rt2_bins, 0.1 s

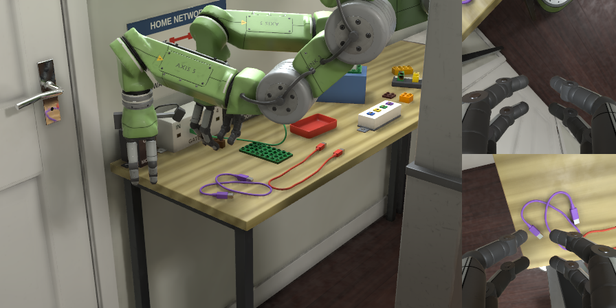R 412 111 136, 0 -2 -100, -17 -99 2, 25, tips 19 -20 146, 18 20 146, -18 21 146, -18 -20 147. L 416 327 131, 0 0 -100, -77 64 0, 25, tips 18 20 147, 18 -20 147, -18 -20 147, -18 20 146. Base. Camera -585 1147 756, 62 -67 -42, -74 -67 -2

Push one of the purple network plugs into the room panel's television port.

0 128 130 124 130 128 140 205 128 128 128 128 128 128 128 128 128 128 128 128 128 128 128 128 128 128 206 128 128 128 128 128 128 128 128 128 128 128 128 128 128 128
